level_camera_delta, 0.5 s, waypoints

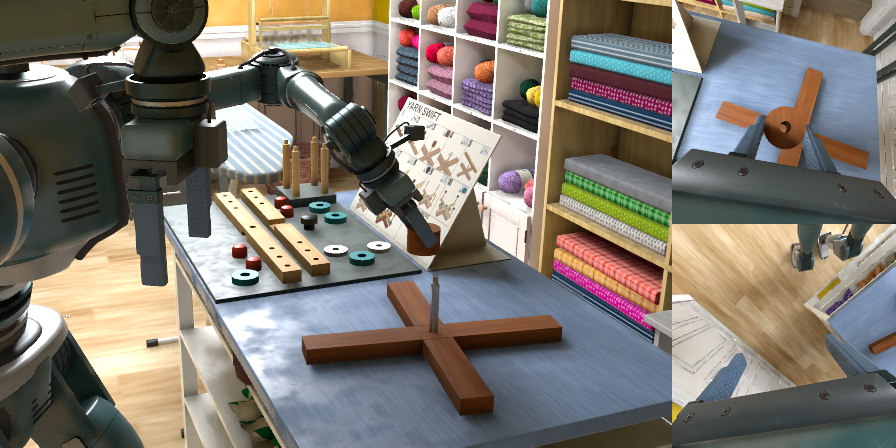R -140 275 736, 0 100 0, 17 0 99, 110. L 133 460 1296, 54 82 18, 32 0 -95, 49. Base. Camera 634, 0 33 95, 100 0 0

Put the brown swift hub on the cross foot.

R500499500500500500500 L517514451500500500490 B500500500
